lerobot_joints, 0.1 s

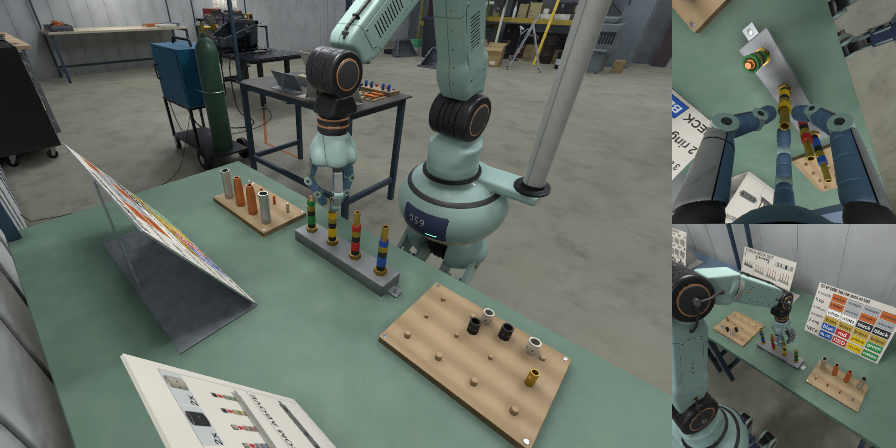R joints 5 8 113 1 49 -124, 403 -34 141, 1 0 -100, -48 88 0, 22, tips 0 -19 147, 16 9 146, -17 9 147. Torso joints 251. Base. Camera 833 404 496, -59 -58 -56, -71 70 2
{"j1.pos": 4.9, "j2.pos": 8.5, "j3.pos": 113.5, "j4.pos": 1.3, "j5.pos": 48.8, "j6.pos": -124.2, "grip.pos": 15, "thumb_x.pos": 0.0, "thumb_y.pos": -18.7, "thumb_z.pos": 146.6, "index_x.pos": 16.4, "index_y.pos": 9.2, "index_z.pos": 146.3, "middle_x.pos": -16.5, "middle_y.pos": 9.3, "middle_z.pos": 146.9, "t1.pos": 251.1, "forward.pos": 0.0, "left.pos": 0.0, "turn_left.pos": 0.0}

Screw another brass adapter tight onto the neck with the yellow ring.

{"j1.pos": 4.7, "j2.pos": 8.4, "j3.pos": 113.6, "j4.pos": 0.7, "j5.pos": 48.6, "j6.pos": -151.0, "grip.pos": 9, "thumb_x.pos": 0.0, "thumb_y.pos": -13.7, "thumb_z.pos": 146.6, "index_x.pos": 12.4, "index_y.pos": 7.2, "index_z.pos": 146.3, "middle_x.pos": -11.5, "middle_y.pos": 6.3, "middle_z.pos": 147.0, "t1.pos": 251.1, "forward.pos": 0.0, "left.pos": -0.2, "turn_left.pos": 0.0}
